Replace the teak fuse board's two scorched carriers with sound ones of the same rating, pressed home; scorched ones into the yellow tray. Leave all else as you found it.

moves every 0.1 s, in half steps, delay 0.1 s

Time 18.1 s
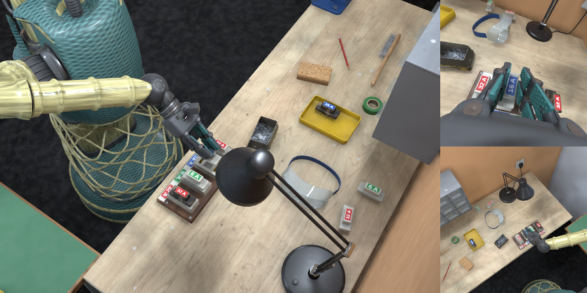C558 R478785425563564456443499418021e343697404

R499520502
R501508503
hold
hold
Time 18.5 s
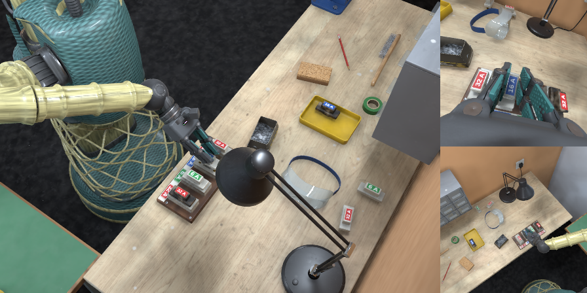C558 R478789424563564456443500418021e345699403

R500500500
R502500501
R502504501
R502506501
R498508499
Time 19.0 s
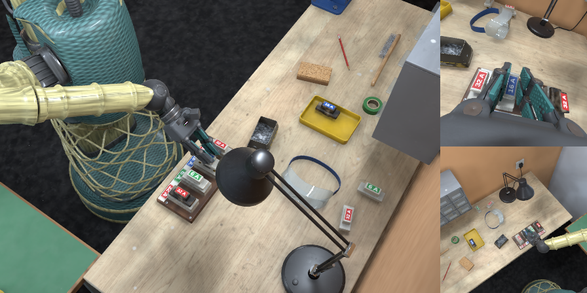C558 R479790424563564456443500418021e346699402

R498510499
R500512500
R500512500
R502512501
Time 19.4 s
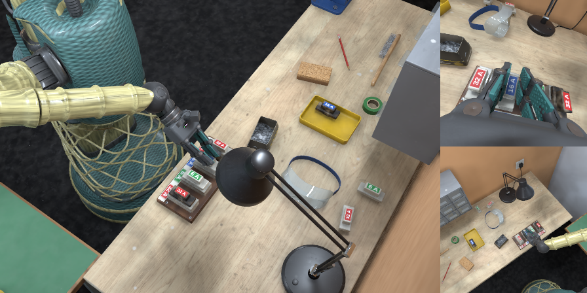C558 R478792424563564456443499418021e347700402

R502514501
R502514501
R502516501
R502520501
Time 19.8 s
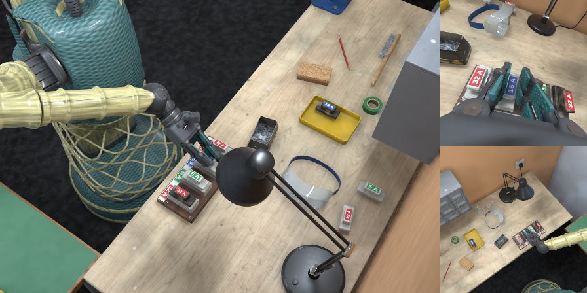C558 R478793424563564456443499418021e347701401

R502522501
R502520501
hold
hold
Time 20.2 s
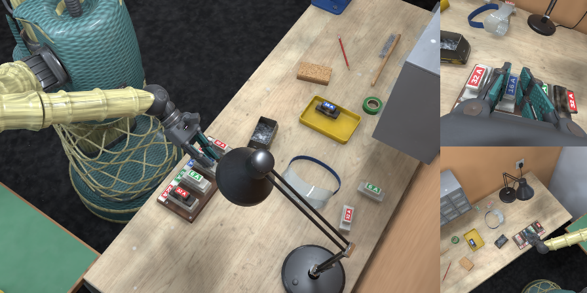C558 R478794424563563455443499418021e348701400

R502512501
R502506501
R502502501
R502498501
hold
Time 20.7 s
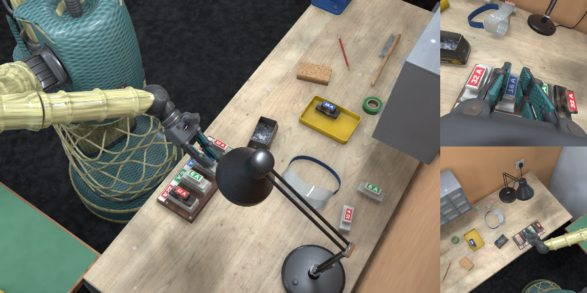C558 R478794424563564456443500418021e348701401

hold
hold
R502500501501500503525
hold
hold
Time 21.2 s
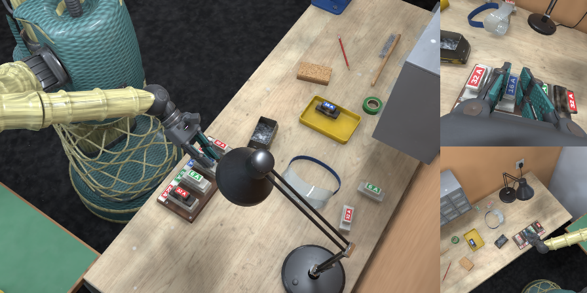C558 R479794424562564456443499418037e348701401

R499500502500500500500
R499498502
R500482500
R498466496
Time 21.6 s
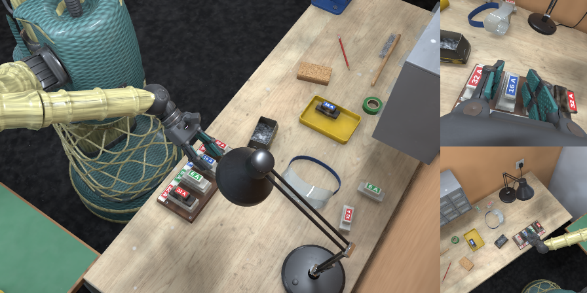C558 R478794424562564456443499418046e348701401

R487456487
R474458473
R456468449502500501500
R442480433502500504500
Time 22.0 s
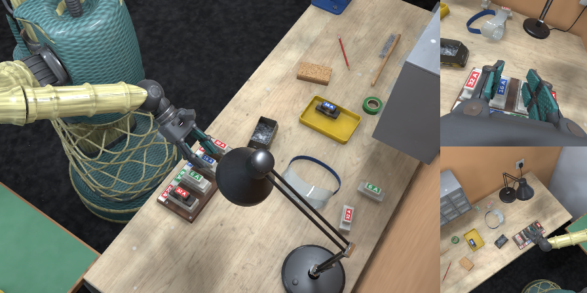C558 R473785418562565456443499418046e335699402

R441488430
R446494438
R456498449501502503500
R465500461
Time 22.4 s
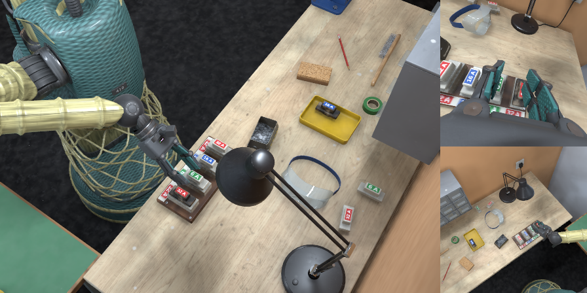C558 R461783404561566457443499418046e317705399

R479500473
R488498486500500500500
R494498494
R498500499
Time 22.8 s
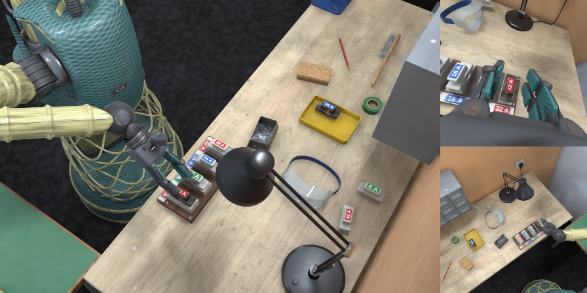C558 R458783400561567457443500418046e312707398

hold
hold
R506510497
R511524493
R512536491
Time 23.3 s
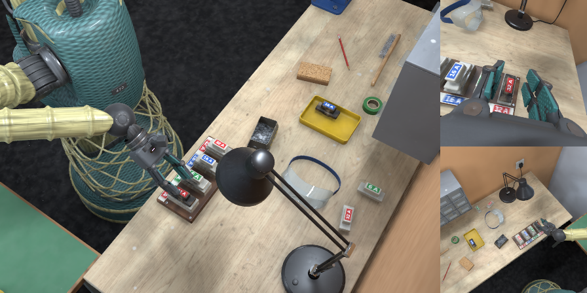C558 R458784400561567457443499418046e312708398

R511540493
R506536497
R503526499
R500514500
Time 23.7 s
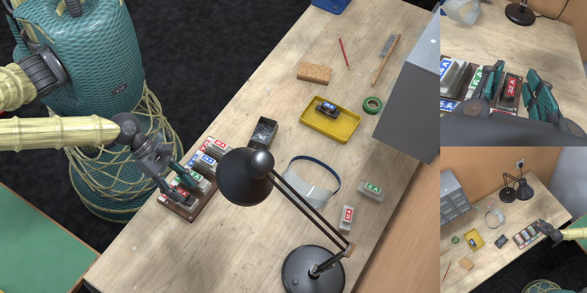C558 R460793398561567457443499418046e316710395

hold
hold
R501498503500500500467
R500498500
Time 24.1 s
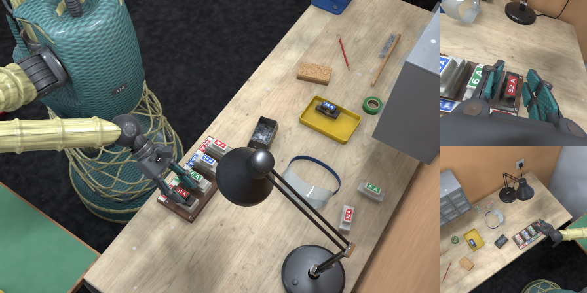C558 R460794398561567457442499418043e317711394

hold
R500500500
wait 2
R502492501
R502484501500500500490
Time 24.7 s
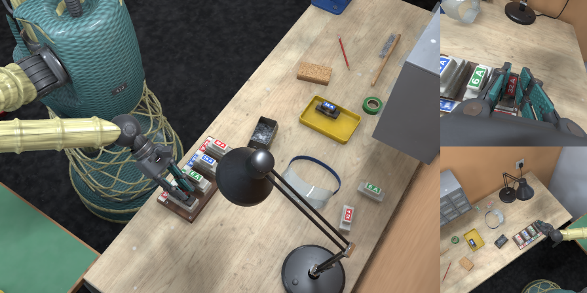C558 R460793398561567457442500418021e317711394

R501468503
R501452503
R503440506
R509446508
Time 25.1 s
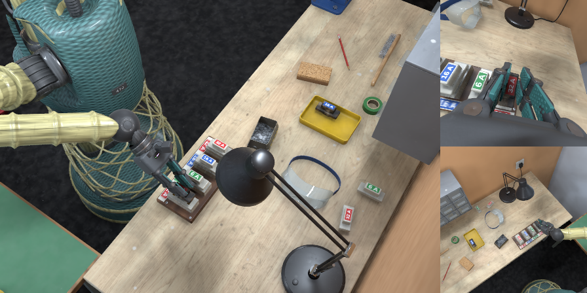C558 R460786398561567457443499418021e315709396

R525460517
R543474530
R566486546
R579498556
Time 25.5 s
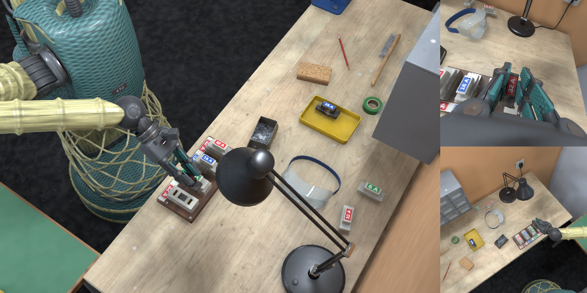C558 R467779403561567457442499418021e319703400

R585502560
R584502561
R584500561
R584502561
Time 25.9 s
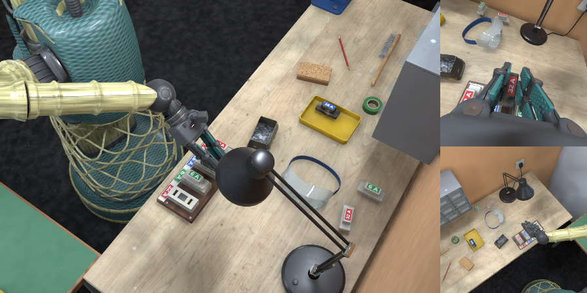C558 R488779418560567457442499418021e348695407

R585502560
R588504564
R586506563
R584506561
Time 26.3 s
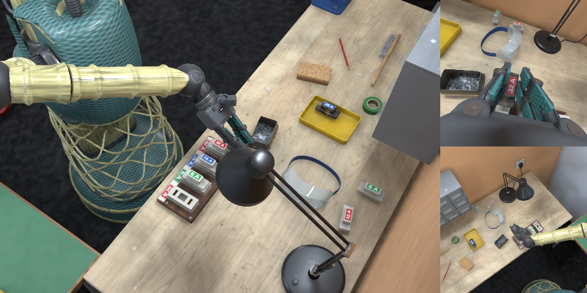C558 R507780431560567457442499418021e370693415

R584508559
R585508560
R585510560
R584510559
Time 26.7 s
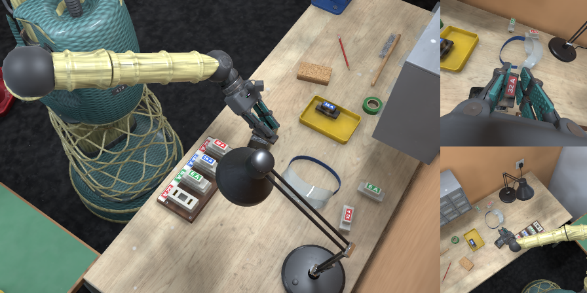C558 R526782444560567456442499419021e391694424

R584510559
R583512560
R585512560
R584512559
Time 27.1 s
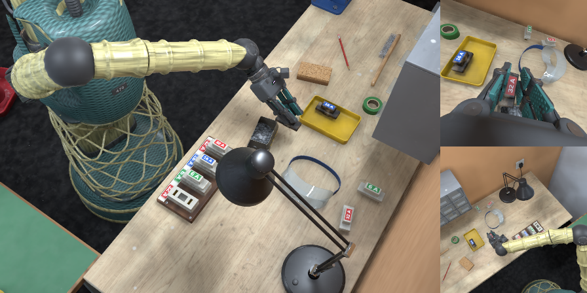C558 R544785457560567456442499419021e410700435

R577512555
R566510546
R551506535
R539504528
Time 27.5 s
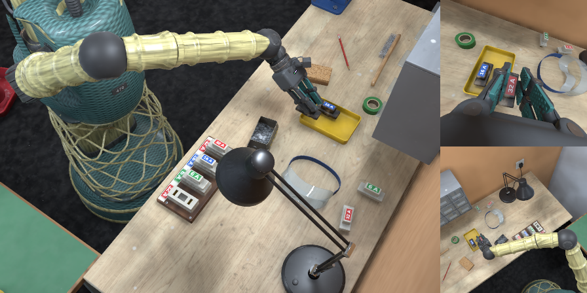C558 R558787467560567457442499418021e421705442

R527502518
R515502509
R505500503
hold
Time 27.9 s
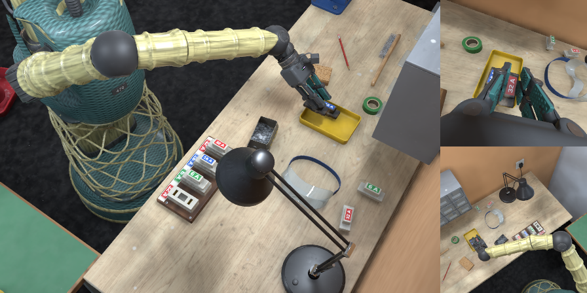C558 R563788470561567457442499418021e426708446

hold
hold
R510512492
R520528486
R525546482
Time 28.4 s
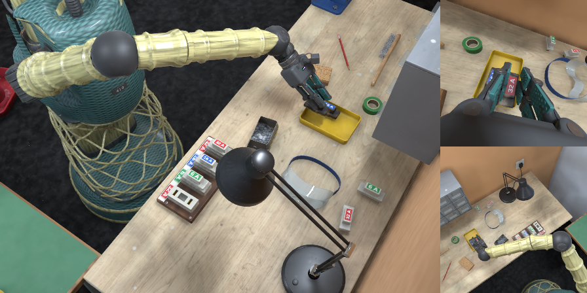C558 R564789470561567457442499418021e427709446

R522556483500498500500
R512548491
R504536498500500500515
R497518501
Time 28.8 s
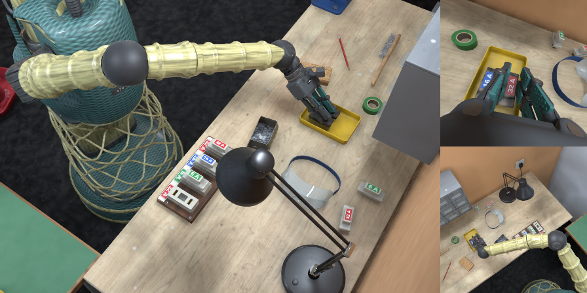C558 R568800466561567457443499418021e432715445

hold
hold
R500498500
hold
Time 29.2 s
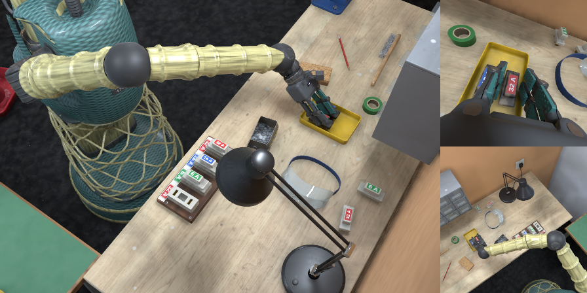C558 R568802466561567457443499418036e433716445

hold
R500482500
R501464498
R503452488
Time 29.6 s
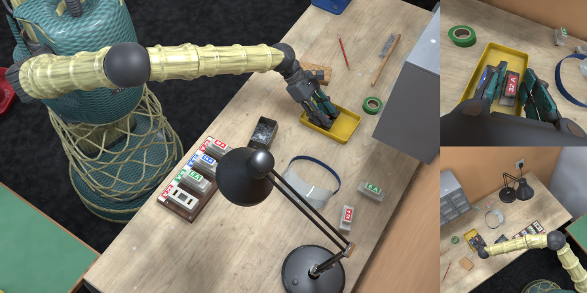C558 R568801466561567457443499418036e432716445

R506454474500496500506
R513466450500494500500
R519480428499492497512
R525488410499492497500
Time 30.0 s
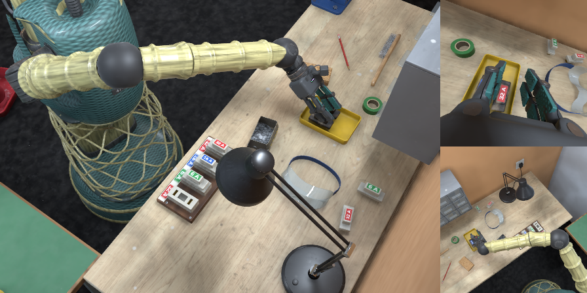C558 R570792460561567458445499417042e429714442

R526492404499490497505e485524454
R524492400499490497500
R518492399498490499504
R512496398498490499500
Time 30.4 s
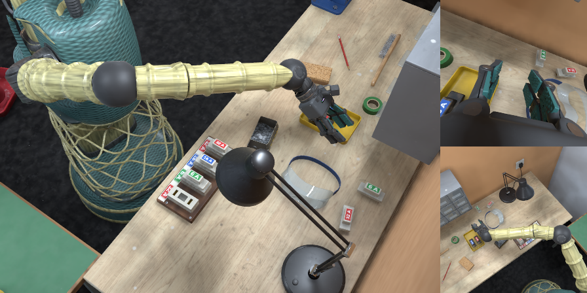C558 R576789437566566463451499413057e425721429

R506500395499490497504
R500504398499490497500
R497502398499490497504
R493504398499490497500
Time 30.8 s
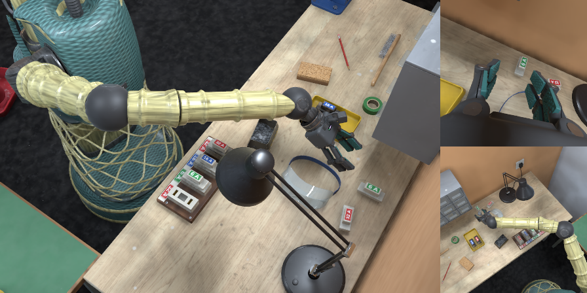C558 R577790417568565467457499410062e421727419

R487508400499490497503
R486508410498490499500
R486506422500492500500
R490504438501494498500
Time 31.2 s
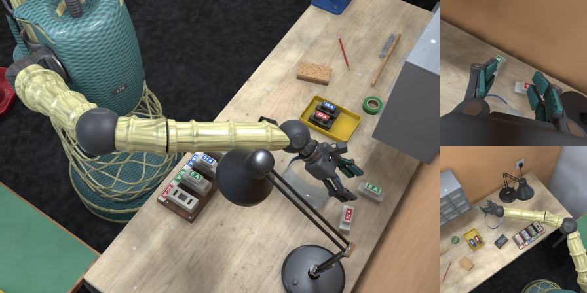C558 R575791396571564472464499407070e415735408

R492504454499496497500
R493504468
R497502482500498500503
R498500492
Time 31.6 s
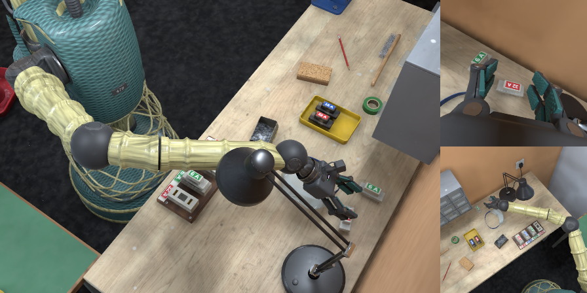C558 R573792385573564475467499405070e412740402

hold
hold
hold
hold
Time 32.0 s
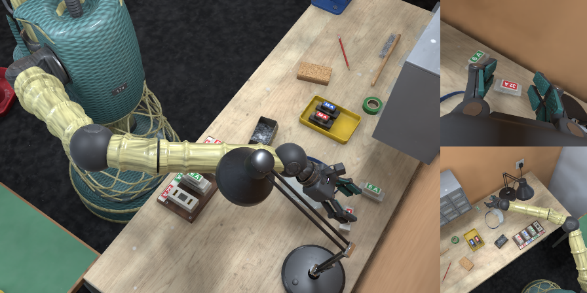C558 R573792384573564475468500405073e411741402

hold
R506504497501500505500
R512514495504500514500
R517528494507502520500
R518538492508502521500
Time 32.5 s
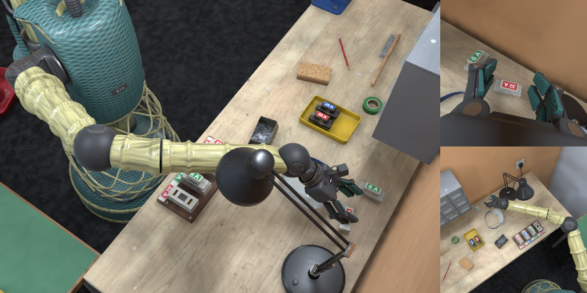C558 R574794383570567476468499405072e414743403

R512536495506500513500
R504534498501500505500
R498516499
R501506505
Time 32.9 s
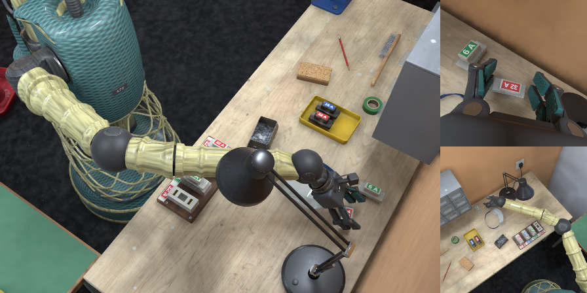C558 R576802382562575479468500405073e421750406

R502500504
R502500501500500500462
R498500496
R498500499
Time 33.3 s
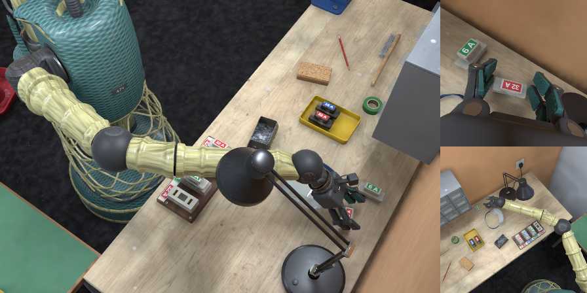C558 R577802382562575479468500405069e422750406

hold
hold
hold
R506484510499502495500
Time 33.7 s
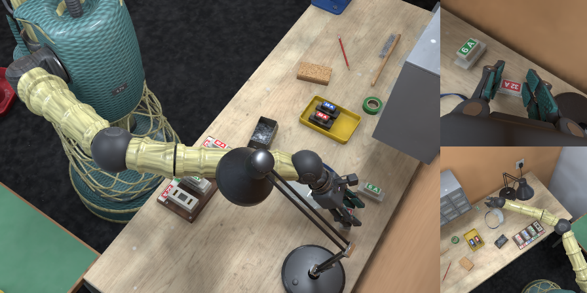C558 R576802382562575479468500405045e421751406

R513466522495506488500
R513442540491510483500
R510426557492510479500
R491424567492504482500
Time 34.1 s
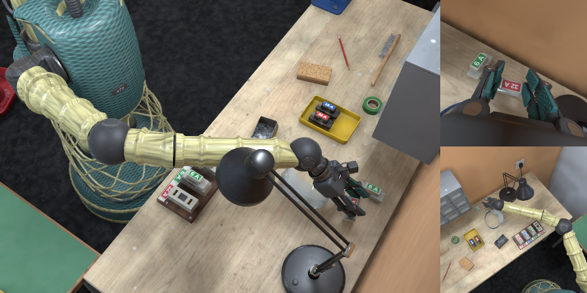C558 R579794388568568472463499407045e421744408

R469432572495498488500e458416512
R446444572499490495500
R429454569500482500500
R418464561501478503500
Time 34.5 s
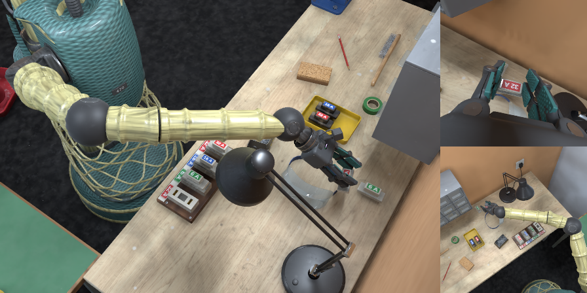C558 R571780404574561472466499406045e412726411

R408472550501476505500
R402478540503472506500
R398484531503470506500
R404490520503472506500
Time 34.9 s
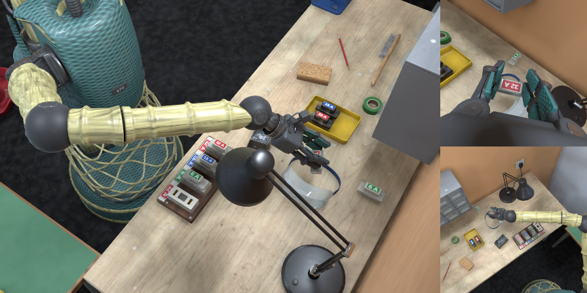C558 R551774414576563487484499401045e393719402

R416494513501474505500
R438496507501480505500
R451498504501484505500
R442498503500482504500
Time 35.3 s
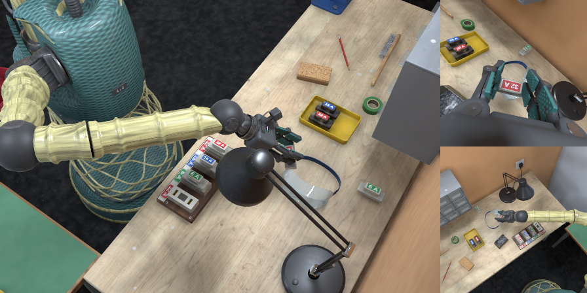C558 R534773417575566500500500400045e375722392

R424498504500476504500
R404498497500468507500
R396502492500464507500
R392504487499462506500
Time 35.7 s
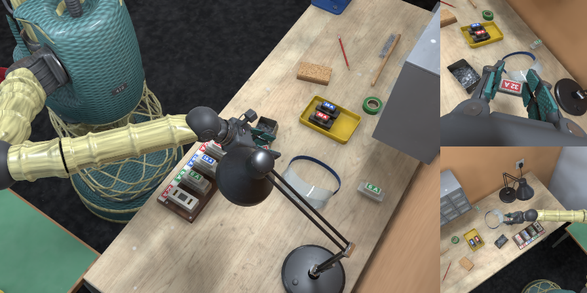C558 R513773417571569516522499402045e355733381

R394506484499460506500
R395508477500458507500
R394510467499456506500
R394510463499456506500
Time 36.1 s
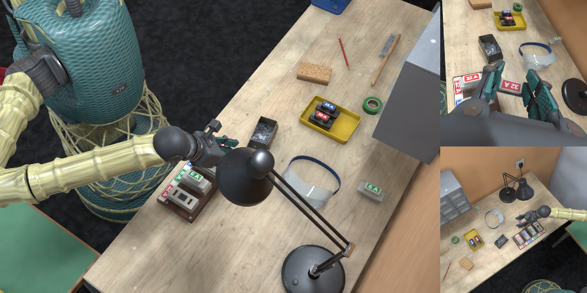C558 R490775412561572534550499413045e338748374

R395510461499454506500
R401510460497456505500
R408512462497460505500
R423522469497466505500
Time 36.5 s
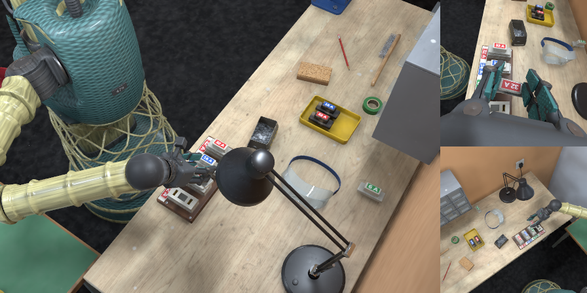C558 R468777404546574549574499432045e325758372

R446532477498474503500
R470542487499484502500
R487544495
R497534498
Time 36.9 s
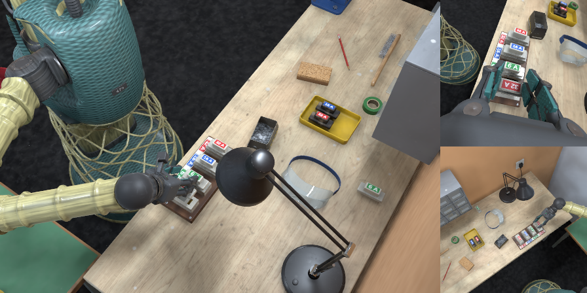C558 R461784401539575553581499442045e321762371

R498522499
hold
R500502500
hold
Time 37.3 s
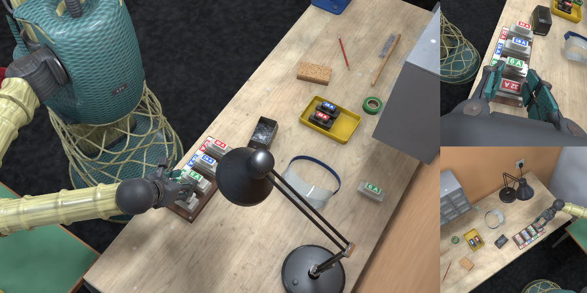C558 R460788400538575553581500442045e320764371

hold
R500498500
R499498497502498501500
R498500496
R499504497503498499500
R500508500
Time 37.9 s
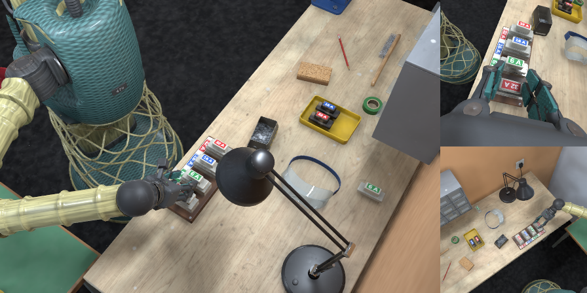C558 R460788400538575554582500443045e320765371

R499510502500500500500
R499512502
R499510502
R502510501
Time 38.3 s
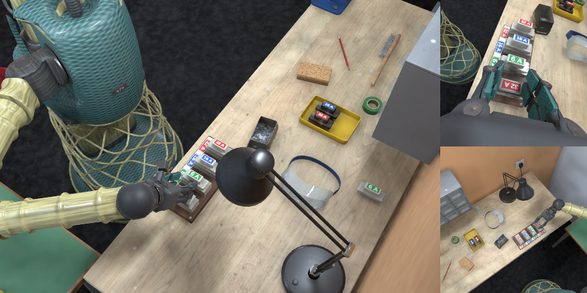C558 R460791400538575555582500443045e320766371

R502514501
R502516501
R502516501
R502518501
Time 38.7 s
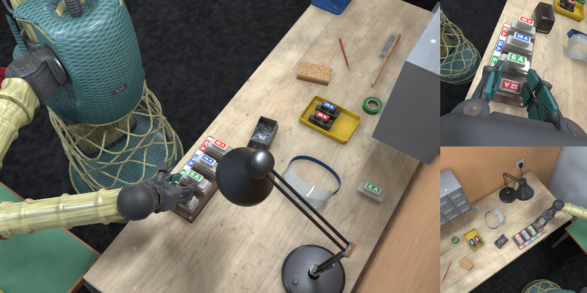C558 R460792400538575555582500443045e319767371

R502522501
R502522501
hold
hold
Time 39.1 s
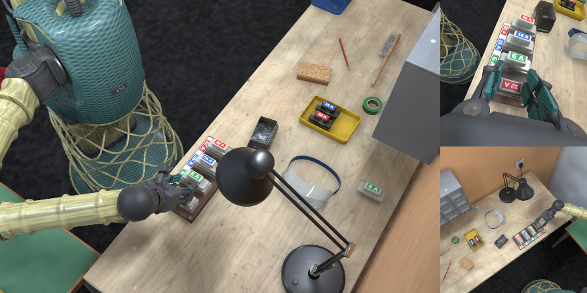C558 R460793400538575555582500443045e319767370

R502512501
R502506501
R502502501
R502498501
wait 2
R500496500
R500494500
R502494501
